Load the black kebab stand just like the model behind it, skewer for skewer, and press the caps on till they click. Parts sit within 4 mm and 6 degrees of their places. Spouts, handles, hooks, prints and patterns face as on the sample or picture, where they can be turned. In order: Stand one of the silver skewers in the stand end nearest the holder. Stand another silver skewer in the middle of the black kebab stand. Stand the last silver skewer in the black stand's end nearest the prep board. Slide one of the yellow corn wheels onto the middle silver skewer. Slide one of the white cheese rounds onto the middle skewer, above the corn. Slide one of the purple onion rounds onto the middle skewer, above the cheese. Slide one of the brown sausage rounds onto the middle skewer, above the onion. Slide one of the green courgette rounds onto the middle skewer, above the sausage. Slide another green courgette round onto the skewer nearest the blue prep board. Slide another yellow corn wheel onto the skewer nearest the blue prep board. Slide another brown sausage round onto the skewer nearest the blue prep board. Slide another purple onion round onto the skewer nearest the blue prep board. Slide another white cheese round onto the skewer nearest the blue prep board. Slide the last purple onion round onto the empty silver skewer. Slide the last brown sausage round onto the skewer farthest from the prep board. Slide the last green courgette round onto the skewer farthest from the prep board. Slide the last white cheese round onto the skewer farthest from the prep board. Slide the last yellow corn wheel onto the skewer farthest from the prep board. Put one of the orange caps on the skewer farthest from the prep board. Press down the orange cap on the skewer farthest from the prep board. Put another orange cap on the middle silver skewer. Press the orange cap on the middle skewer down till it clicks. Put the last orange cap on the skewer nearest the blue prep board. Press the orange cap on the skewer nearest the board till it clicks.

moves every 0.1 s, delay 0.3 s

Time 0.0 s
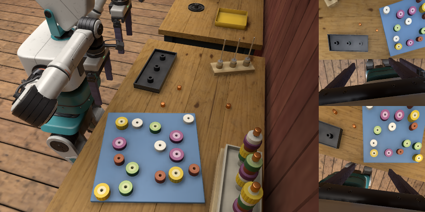C547 R445667424500600500484500401128e422612354 L463647477499600500485499401128e455594550

hold
B505500494
B517500479
B531499463
R503501498 B537498457
B532499463
B518500479
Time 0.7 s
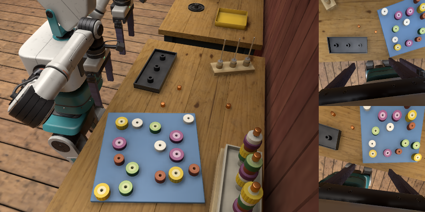C547 R447666421500600500480500402128e421612353 L467647473500600499481499402128e460594548

hold
hold
R499500501
hold
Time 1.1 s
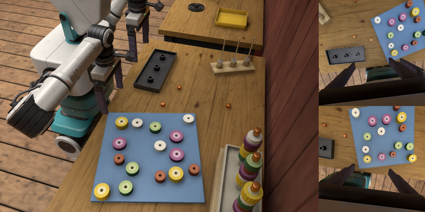C547 R455667413500600500471500404128e421612347 L479647462499600500472500404128e480594537

hold
hold
L508504506500499499460
L518509512500497498460
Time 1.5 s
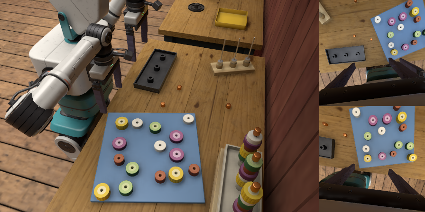C547 R454667414500600500471500404128e421612347 L478647463499600500472499404128e479594537

L529514519500496497460
L537518524500495497500e506513523
L541520527500494496460
L542520527500494495460
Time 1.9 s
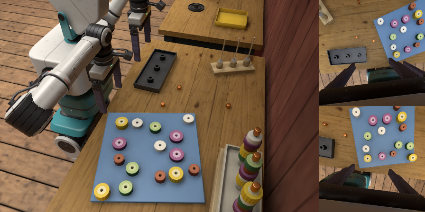C547 R454667413500600500471500404128e421612347 L483650467501600500475500403127e480595540

L542519527500494495460
L542519527500494495472e503516521
L541520527500494496500e502515520
L541520527500494496500e502516518
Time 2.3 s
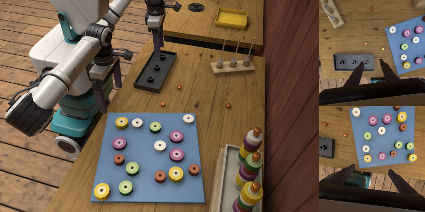C547 R454667414500600500471500404128e421612347 L501658478507600500483501401049e483602550

L542520527500494495500e502516516
L542520527500494495500e502516515
L542519527500494495500e502515513
L542519527500494495500e503515511
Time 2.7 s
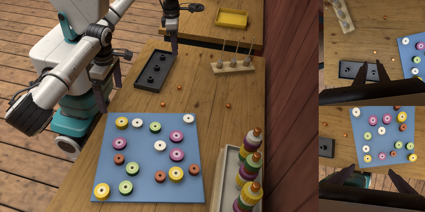C547 R454667414500600500471500404128e421612347 L520667490513599500492501400032e485609559

L542519527500494495500e503514510
L541520527500494495500e503513508
L542520526500492494500e503512505
L543520525500491493500
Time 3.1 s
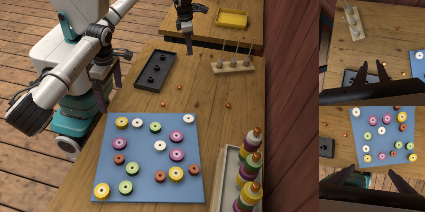C547 R454666414500600500471500404128e421612347 L538676502519598501501501400032e486616565

L543520523
L542520519500498498500
L537518513
L530514507
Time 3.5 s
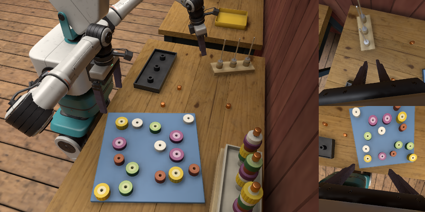C547 R454667414500600500471500404128e421612347 L557685514526596504513500401032e488622567

L520509502
L511505500
L506502500
L503500500
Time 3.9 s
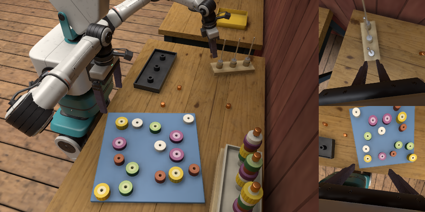C547 R454667414500600500471500404128e421612347 L572693519527596504514500401032e493627563

hold
hold
L505503500
L511506501
L516510502
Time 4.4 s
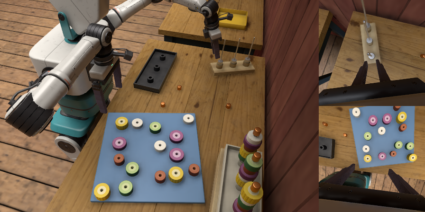C547 R454667414500600500471500404128e421612347 L574694519527596504514500401032e495628561

L519511502
L516509502
L511506502
L506503501
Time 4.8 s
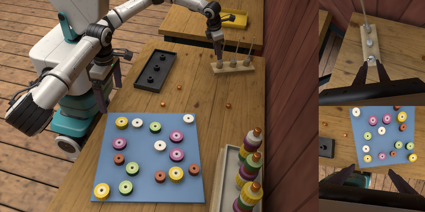C547 R454667414500600500471500404128e421612347 L578696520527596504514500401032e497629558

hold
hold
L500500500500500500468
hold
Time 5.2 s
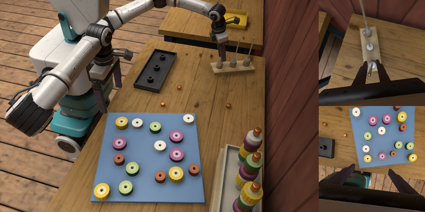C547 R454667414500600500471500404128e421612347 L583699520527596504514500401032e499631555

hold
hold
hold
hold
L500498500
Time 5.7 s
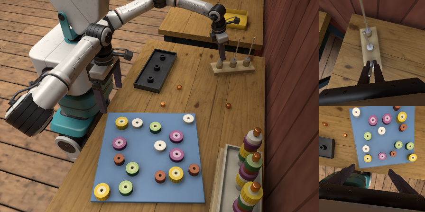C547 R454667414500600500471500404128e421612347 L583699520527596504514500401006e499631555

L500488500
L499477500e497489498
L489471503500498500500e492484505
L478470506500495500500
L465480511500490500500
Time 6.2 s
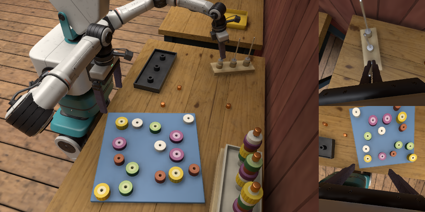C547 R454667414500600500471500404128e421612347 L583696520527596504514500401005e499631554

L456492514500485500500
L450498516500483501500
L447499516500483501500
L446499516500483501500e474502530
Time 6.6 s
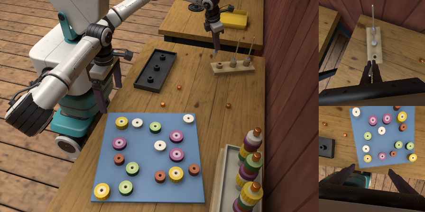C547 R454667414500600500471500404128e421612347 L572686524528596507524500403005e494624561

L445499517500483501500e474503527
L445499516499483501500e475508526
L445500516500483501500e477513524
L445500517500483501500e478515521
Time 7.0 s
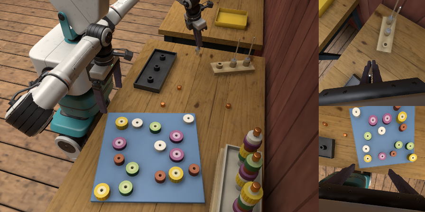C547 R454667414500600500471500404128e421612347 L549685531525596513548500412005e483625575

L447500516500483501500
L453500514500482501500
L460501512500482502500
L466503510500488502500
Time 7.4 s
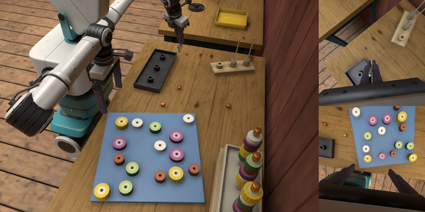C547 R454667414500600500471500404128e421612347 L525685538522596519568499427005e472630586

L471506508500494501500
L481508506
L491508503
L497506501
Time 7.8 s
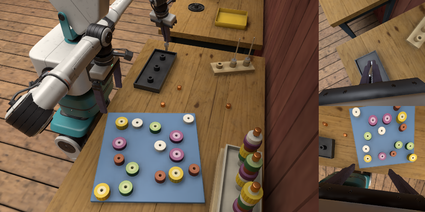C547 R454667413500600500471500404128e421612347 L509686542517596522582499442005e465637592

L499504500
hold
hold
hold
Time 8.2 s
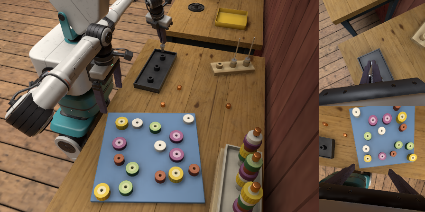C547 R454667414500600500471500404128e421612347 L505689544516596523582500443005e463642594

hold
L501499500500499500500
hold
L500500499
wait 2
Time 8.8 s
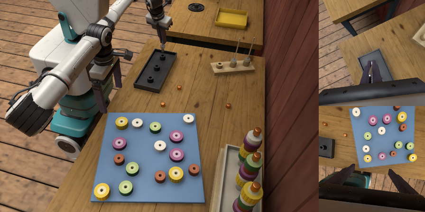C547 R454667414500600500471500404128e421612347 L505689544516596523583500444005e463642594

hold
L499507500
L499514500
L499514500
L500511500
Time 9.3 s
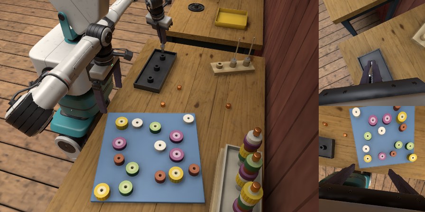C547 R454667414500600500471500404128e421612347 L505689544516596523583500444005e463642594

L500509500
L500507499
L500504499
hold
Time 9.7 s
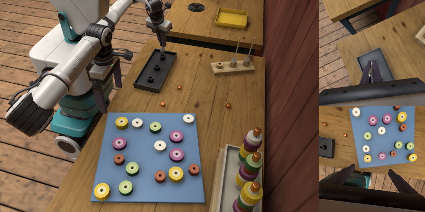C547 R454667414500600500471500404128e421612347 L505695544516596523583500444005e463645595

hold
L500505500
L500510500
L499511500
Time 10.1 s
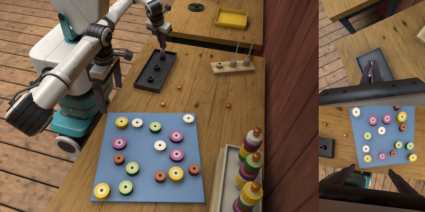C547 R454667414500600500471500404128e421612347 L505697543516596523583500444005e463645595

L500509500500501500523
hold
L500501500
hold
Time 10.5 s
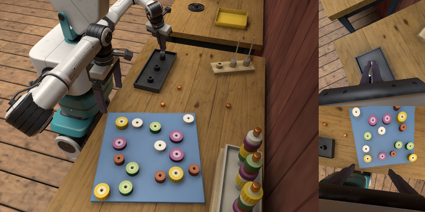C547 R454667414500600500471500404128e421612347 L505700544516596523583500444005e462647595

hold
hold
L499499498
L494495491
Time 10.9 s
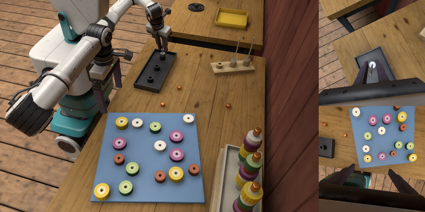C547 R454667414500600500471500404128e421612347 L505701544516596523582500443028e462647595

L491491483500500500504
L500488477500502500500
L514487475500506499500
L530489481501511498500
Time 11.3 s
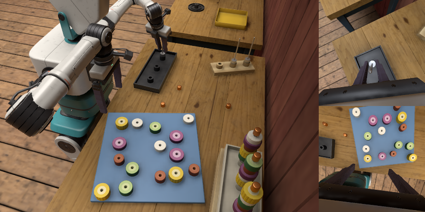C547 R454667414500600500471500404128e421612347 L504701542516596523582500443028e463646595

L543492488502515498500
L551493491502516497500e513486488
L554494491501517497500e512487487
L556493491501517496500e513490486
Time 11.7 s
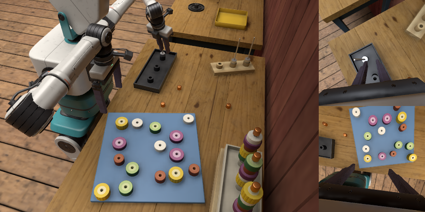C547 R454667413500600500471500404128e421612347 L509695533519595523577499436032e471635588

L557493491502516496500e515492485
L557493491502516496500e516493484
L556494492502517496500e515494483
L556494492502517496500
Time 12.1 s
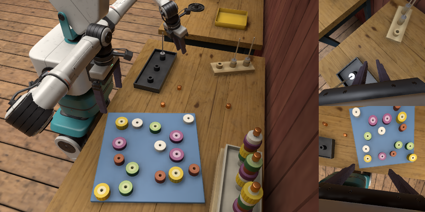C547 R454667414500600500471500404128e421612347 L532692528528594519559499419032e477629582

L555494491502517496500
L549495492501517496500
L543497494501517496500
L544499496501512497500
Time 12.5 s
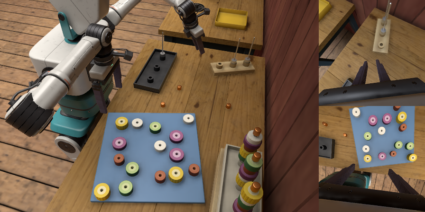C547 R454667414500600500471500404128e421612347 L556690524536592514538499407032e485626573

L546503498501506498500
L542508499501503498500
L535510502e515505478
L524509503500500499500
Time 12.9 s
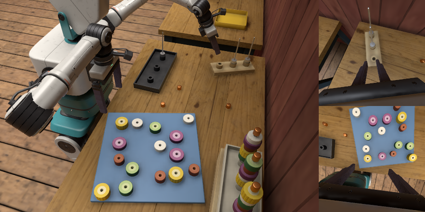C547 R454666414500600500471500404128e421612347 L574688522542591507517499401032e491627566

L514506503
L507503502
L503501501
hold
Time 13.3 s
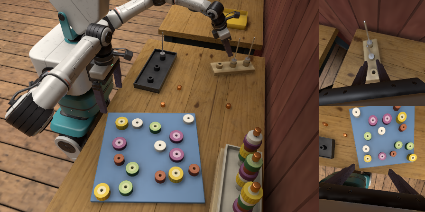C547 R454666414500600500471500404128e421612347 L592692521543590506513500401032e498629556

L501500501
hold
hold
hold
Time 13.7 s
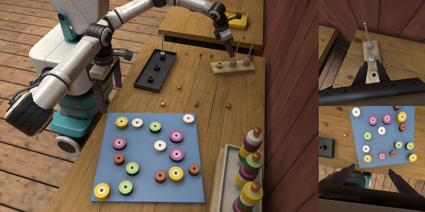C547 R454667414500600500471500404128e421612347 L594693522544590506513500401032e499630555

hold
L504503501
L510506502
L515510502
L518511502
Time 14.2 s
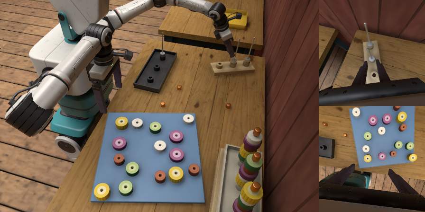C547 R454667414500600500471500404128e421612347 L594693522544590506513500401032e499630555

L516509502
L511506501
L506503500
hold
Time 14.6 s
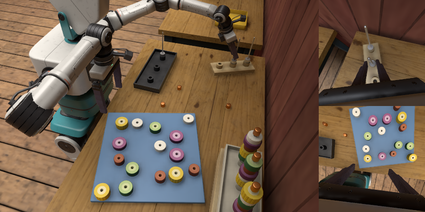C547 R454667414500600500471500404128e421612347 L600697523543590506513500401032e502634550

hold
L500500500500500500468
hold
hold
hold
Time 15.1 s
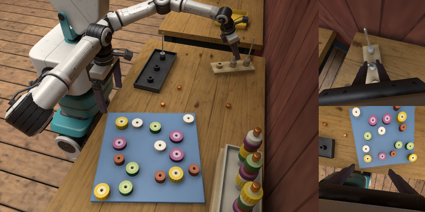C547 R454667414500600500471500404128e421612347 L603698523544590506513500401032e504636547

hold
hold
L500498500
L500488500
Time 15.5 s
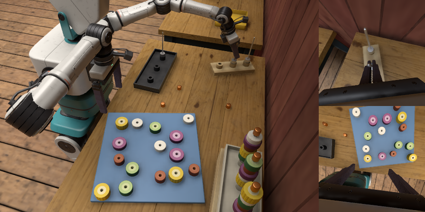C547 R454667414500600500471500404128e421612347 L603698523544590506513500401006e504636547

L498476500
L488470500500498500500
L477471500500495500500
L465481500500490500500
L455492500500485500500
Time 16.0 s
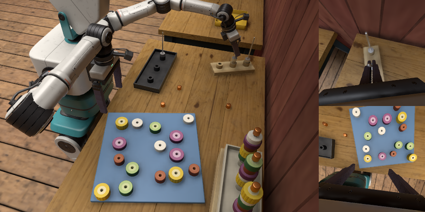C547 R454667414500600500471500404128e421612347 L603694523543590506513500401005e503634547

L448498499500483501500e481484523
L445499500500482501500e482485520
L443500500500482501500e484489518
L443500499499483501500e485491515
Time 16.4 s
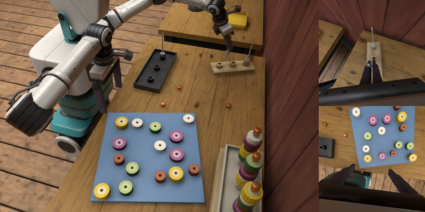C547 R454667414500600500471500404128e421612347 L588685523543589512527500404005e497626556

L443500499499483501500
L442500500500482501500
L442500499500482501500
L442500498500483502500
